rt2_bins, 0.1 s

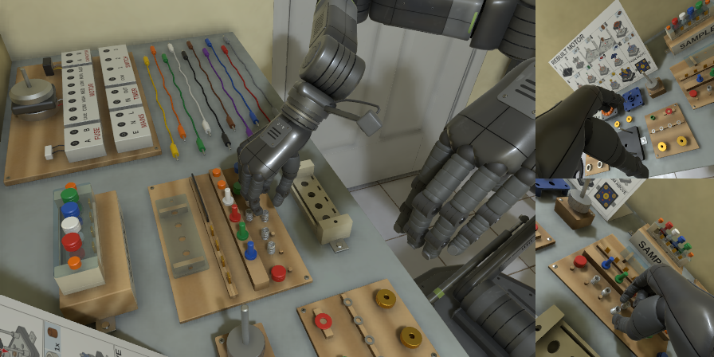R 581 -235 43, 6 1 -100, 99 8 6, 10, tips 15 29 124, 15 64 126, 6 43 74, -10 40 66, -22 39 60. L 531 12 240, 0 0 -100, -100 0 0, 96, tips 15 12 123, 21 -106 124, 4 -106 125, -13 -107 122, -28 -104 102. Camera 825 158 517, -39 -63 -67, -86 51 2

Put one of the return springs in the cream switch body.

0 129 127 125 128 127 129 228 128 128 128 128 128 128 128 128 128 128 128 128 128 128 128 128 128 128 128 128 128 0 128 128 128 128 128 128 128 128 128 128 128 128 128 128 128
